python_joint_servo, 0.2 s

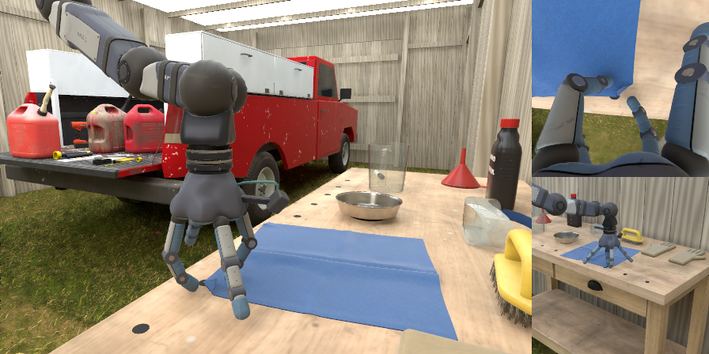R joints 12 55 35 59 -90 55, 502 -170 121, -1 0 -100, -60 -80 1, 36, tips 0 -26 147, 108 0 135, 0 26 147, -115 0 129. Torso joints 424. Base. Camera 770 -535 347, -44 88 -19, 89 45 1
arm.servo_j([0.205, 0.957, 0.607, 1.038, -1.566, 0.967])
arm.gripper.move(0.036)
arm.move_thumb(0.000, -0.026, 0.147)
arm.move_index(0.108, 0.000, 0.135)
arm.move_middle(0.000, 0.026, 0.147)
arm.move_ring(-0.115, 0.000, 0.129)
torso.move(0.424)
base.move(0.000, 0.000, 0.000)

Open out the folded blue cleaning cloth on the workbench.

arm.servo_j([0.224, 0.958, 0.607, 1.114, -1.566, 0.871])
arm.move_index(0.112, 0.000, 0.132)
arm.move_ring(-0.114, 0.000, 0.129)
